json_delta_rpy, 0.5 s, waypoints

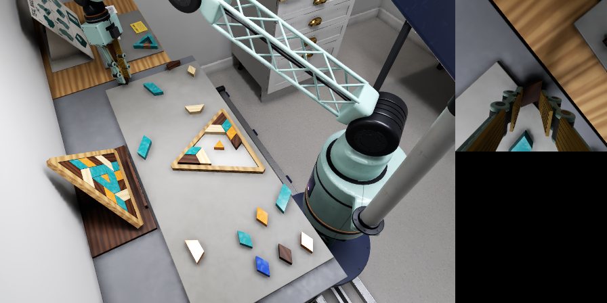R 998 -164 45, -19 13 -97, -5 -99 -12, 32. Base. Camera 250 681 926, 19 -55 -81, -95 -30 -1

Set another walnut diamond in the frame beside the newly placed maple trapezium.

{"arm": {"position": {"x": -17.9, "y": 8.1, "z": 29.7}, "rotation": {"roll": -0.8, "pitch": 0.8, "yaw": -7.8}, "grip": 0.13}, "base": {"forward": -0.1, "left": 0.1, "turn_left": 0.0}}
